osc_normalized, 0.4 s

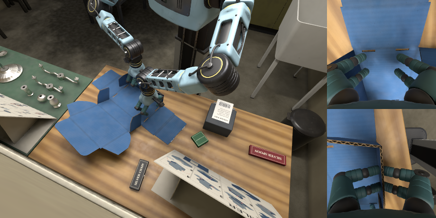R 282 -59 35, 1 0 -100, -100 1 -1, 0, tips 19 -8 106, 19 6 103, -19 7 104, -19 -6 103. L 350 94 26, 0 -1 -100, 100 -1 0, 58, tips 19 37 119, 19 -37 119, -19 -35 119, -19 36 119. Base. Camera 662 478 776, -40 -37 -84, -69 73 0

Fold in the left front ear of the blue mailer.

[0.001, 0.001, 0.000, 0.000, 0.000, 0.000, 1.00, 0.000, 0.000, 0.000, 0.000, 0.004, -0.006, 0.000, -0.002, -0.006, 0.000, 0.000, 0.000, 0.110, 0.418, 0.267, -0.079, -0.001, 0.075, -0.03, 0.000, 0.000, 0.000, 0.000, 0.000, 0.000, 0.000, 0.000, 0.000, 0.000, 0.000, 0.000, 0.000, 0.000, 0.000]
